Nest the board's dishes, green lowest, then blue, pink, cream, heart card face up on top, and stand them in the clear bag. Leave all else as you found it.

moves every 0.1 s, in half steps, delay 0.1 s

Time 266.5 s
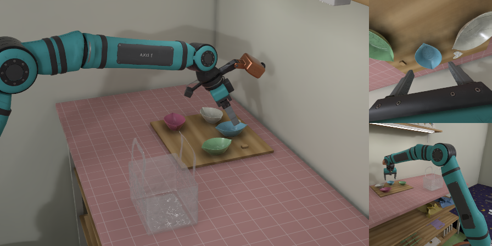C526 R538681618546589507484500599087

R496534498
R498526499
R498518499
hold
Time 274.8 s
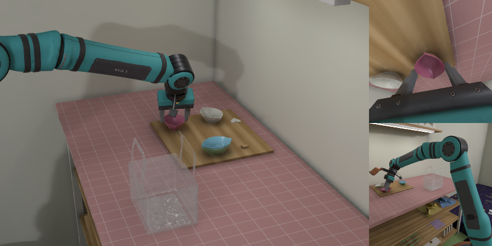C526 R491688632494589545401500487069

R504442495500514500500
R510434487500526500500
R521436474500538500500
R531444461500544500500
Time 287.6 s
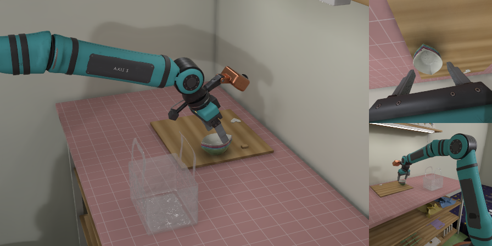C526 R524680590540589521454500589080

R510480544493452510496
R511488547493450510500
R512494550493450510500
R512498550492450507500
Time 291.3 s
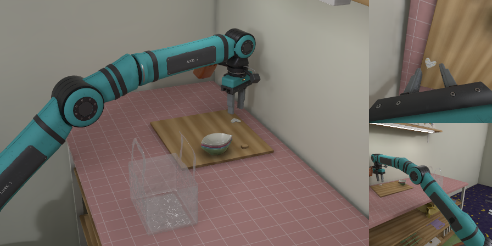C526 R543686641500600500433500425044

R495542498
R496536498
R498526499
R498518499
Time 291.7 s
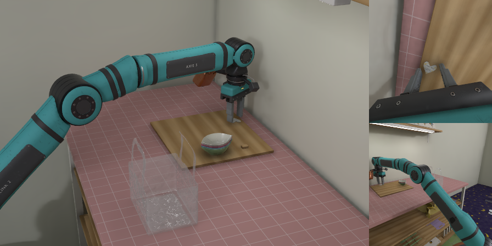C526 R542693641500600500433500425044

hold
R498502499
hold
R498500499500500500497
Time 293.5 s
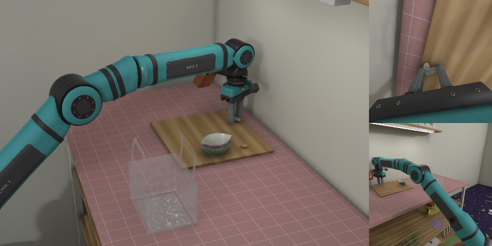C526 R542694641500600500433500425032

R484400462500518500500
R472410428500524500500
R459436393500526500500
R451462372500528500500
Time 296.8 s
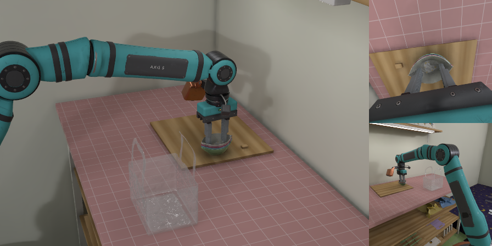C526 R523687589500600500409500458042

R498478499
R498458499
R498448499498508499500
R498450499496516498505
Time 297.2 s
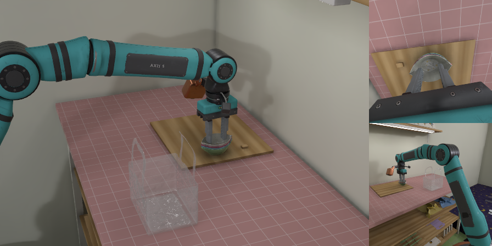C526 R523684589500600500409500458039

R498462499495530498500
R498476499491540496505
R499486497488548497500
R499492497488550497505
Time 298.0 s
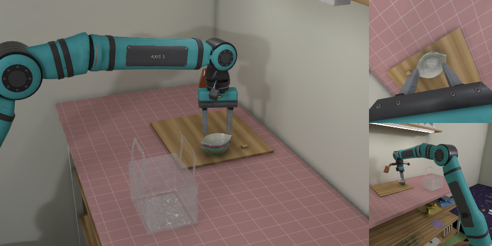C526 R523678588500599490400500500059

R496496498486552502500
R496494498486552502504
R496492498488552503500
R496494498488552503505
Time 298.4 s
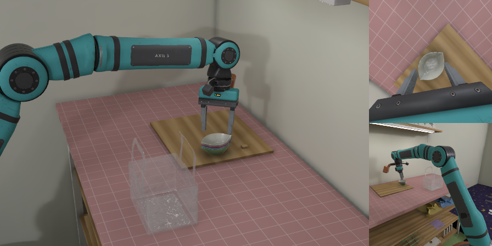C526 R523677588495598483404500528068

R496494498487552505500
R496494498489552506505
R496494500488552508500
R496494500490552508505
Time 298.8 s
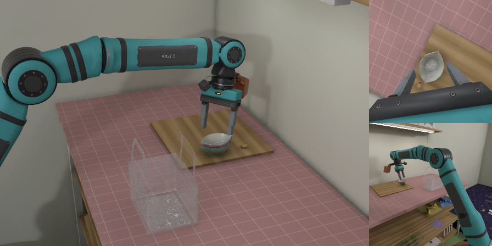C526 R523677588487597480416500554078

R495494502490552508500
R495494502490552508505
R495494502491552509500
R497496503491552509500
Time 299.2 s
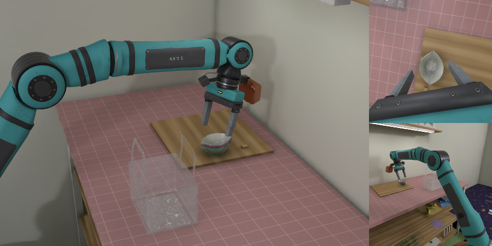C526 R522676588477595480434500575088

R497494503493546510500
R497496503494538508500
R497496503498524505500
R496496500498512504503
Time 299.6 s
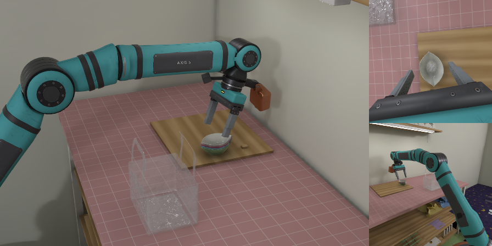C526 R522676589468593483454500589088

R496496500
R497498501500502500500
R497498501
hold
hold
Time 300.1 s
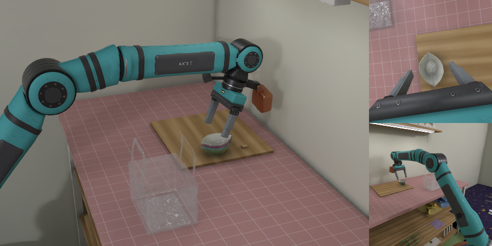C526 R522676589466593484458500591091

hold
R498512499500500500497
R498526499
R498540499
R498546499
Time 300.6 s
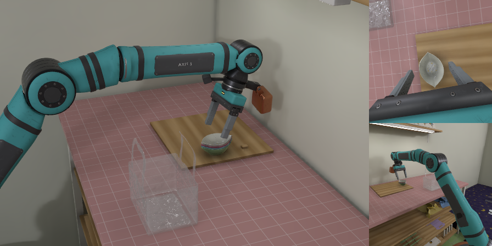C526 R522677588466593484458500591088

R497544501
R496540500
R497534501
R497526501
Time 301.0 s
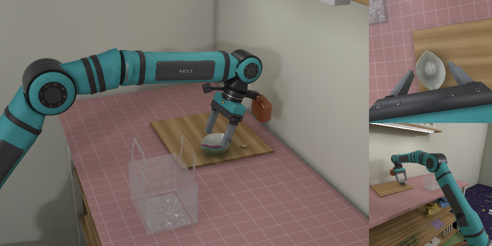C526 R522684588466593484458500591088

R498520499
R498514499
hold
hold
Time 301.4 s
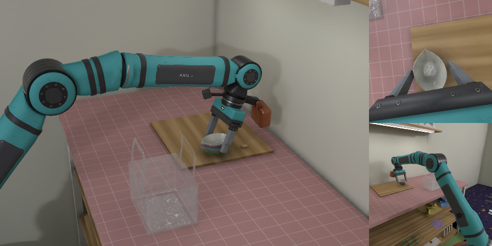C526 R522689588466593484458500591088

R497498501
R497498501500500500460
R497496501500500500460
R497496501500500500460
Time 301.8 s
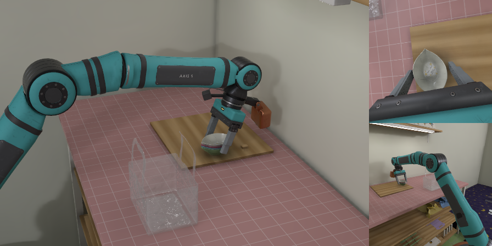C526 R522689588466593484458500591088

R497496501500500500460
R497494501500500500490
R497478501500500500490
R496458498500498500490
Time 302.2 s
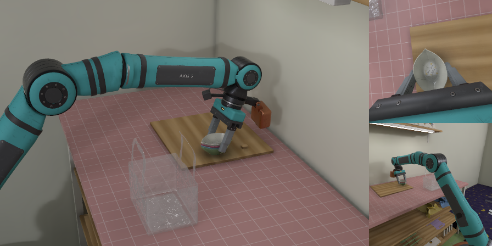C526 R522689588466593484458500591069

R495436498500486500500
R490422493500470500500
R480418486500458500500
R470416480500452500500
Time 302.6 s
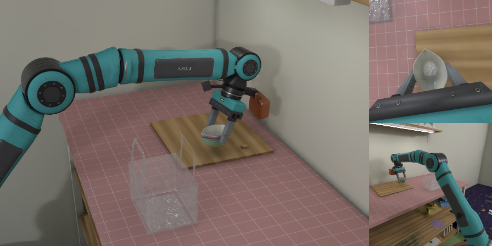C526 R521680588467593481450500587069

R458422472500450500500
R451430469500450500500
R444440463498450499500
R439448461498450499500
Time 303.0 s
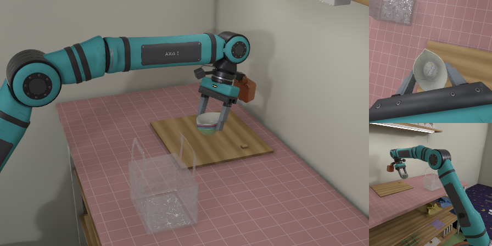C526 R516669584474593474429500570069

R434454457500448500500
R430458455500448500500
R429464454500448500500
R428468456500450500500
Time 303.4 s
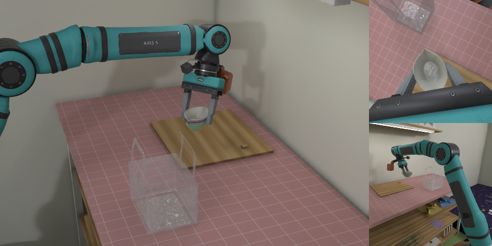C526 R506662577482593467412500548069

R429472454500450500500
R429476452500450500500
R431478449500448500500
R433478445500448500500
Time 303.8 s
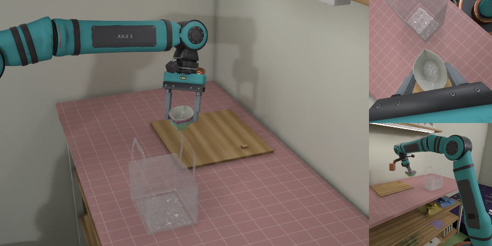C526 R495659570492593463403500522069

R437480440500448500500
R441482436500450500500
R448486430500450500500
R454490428500450500500
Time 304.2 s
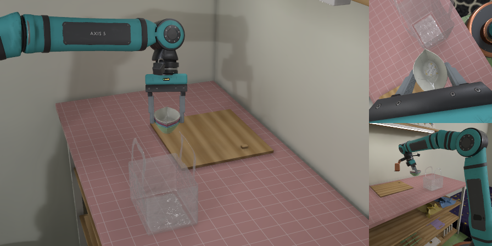C526 R486656560502593462400500494069

R464492431500456500500
R473496435500462500500
R481500425500474500500
R488506411
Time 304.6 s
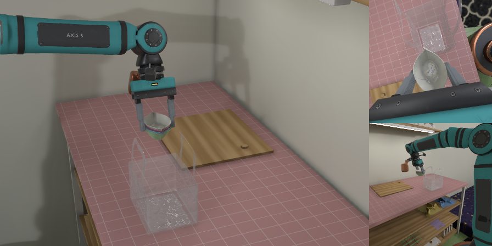C526 R481655551510593464404500473069

R495508401
R500510403
R502508418
R501506435
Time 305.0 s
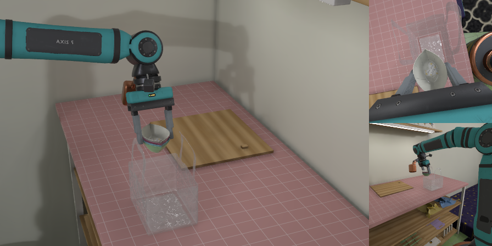C526 R480657537512593465406500467069

R499502458
hold
hold
R499498497
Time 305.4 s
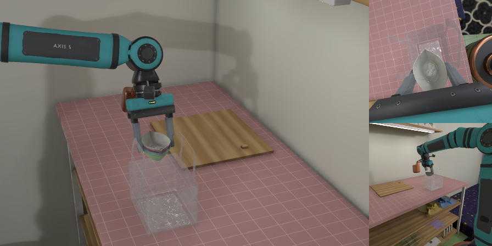C526 R481658529512593465406500467069

hold
hold
R502512492
R506528483
R511550472
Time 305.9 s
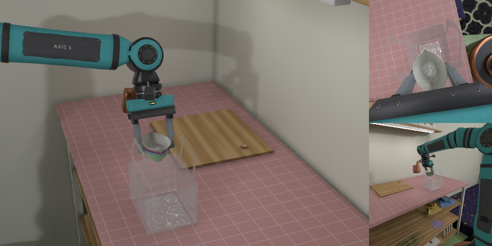C526 R481659528512593464406500467069

R513564466
R512574464
R510578465
R507580470
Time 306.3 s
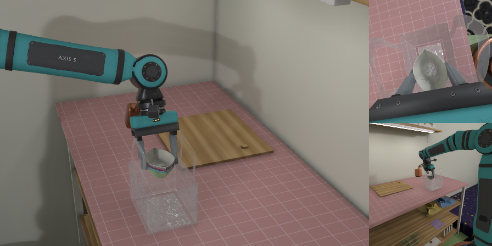C526 R483669523512593464406500467069

R505578476
R505570480
R503564479
R504554482
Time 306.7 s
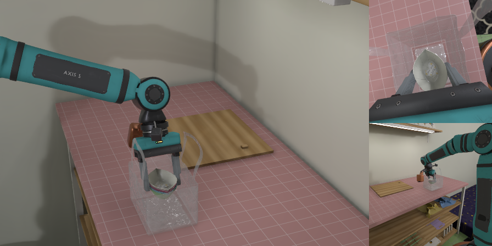C526 R485681519512593464406500467069

R503548484
R504538486
R501530489
R500522491
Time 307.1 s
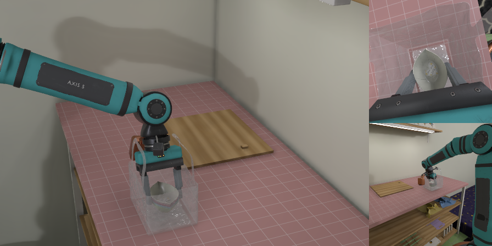C526 R486689516512593464406500467069

R499514493
hold
hold
hold
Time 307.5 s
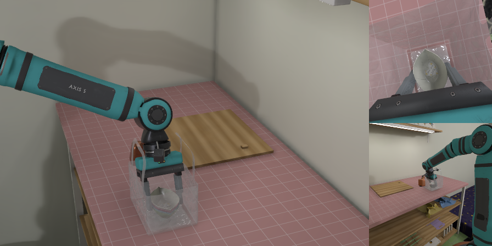C526 R486692515512593464406500467069

R497498501
hold
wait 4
R498498499501502498511
hold
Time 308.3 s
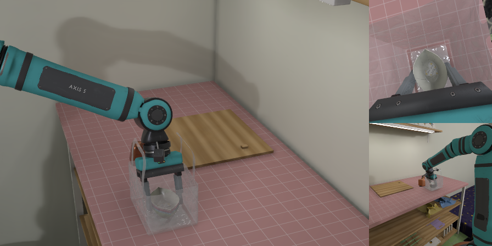C526 R486692515512593464406500467069

hold
R497496501500500500500
R497494501
R497480507
R493464515
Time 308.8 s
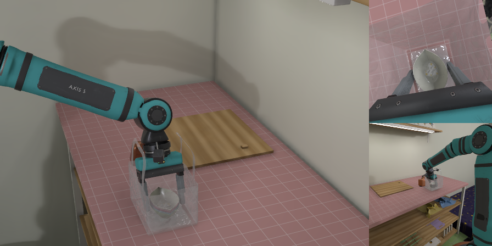C526 R486692515512593465405500468080

R488446532
R481434551
R476420566
R472406575
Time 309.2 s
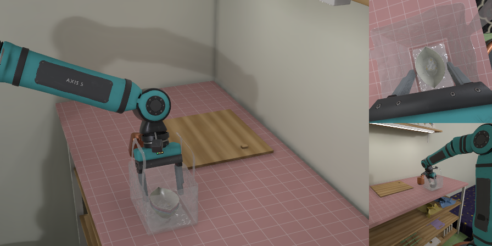C526 R485687518512593465405500468080

R473390573
R473378569
R476374566
R475372564500500500509
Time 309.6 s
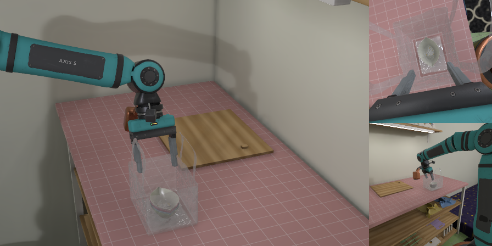C526 R481670530512593465405500468080

R476378562
R477384560500500500514
R480398554
R483412547500500500504
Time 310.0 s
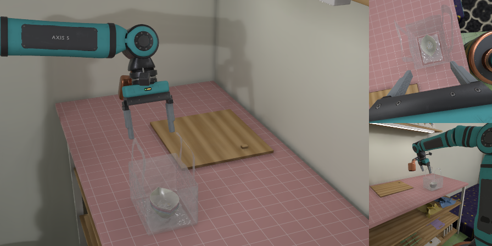C526 R478653539512593465405500468096

R485430537
R489444530
R492464518
R493480510
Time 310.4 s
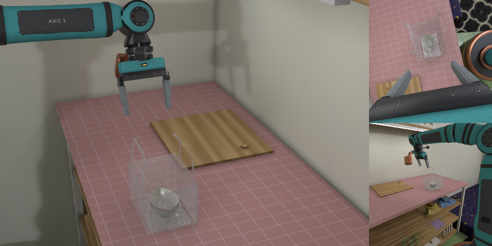C526 R475639546513593465405500467100

hold
hold
hold
hold
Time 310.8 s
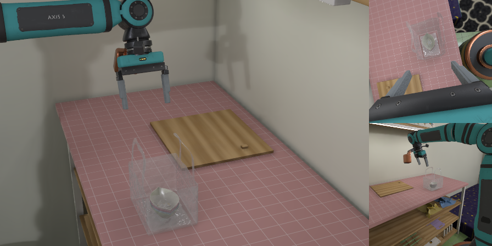C526 R475637548512593465405500467100

hold
hold
hold
hold
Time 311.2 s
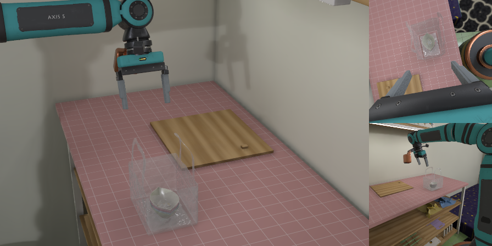C526 R475637548512593465405500468100

hold
hold
hold
hold
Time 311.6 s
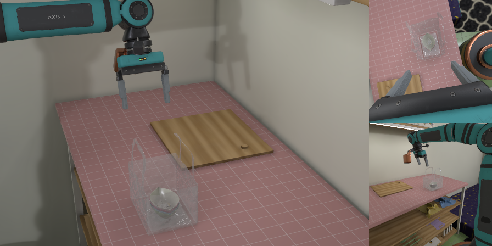C526 R475637548512593465405500468100

done
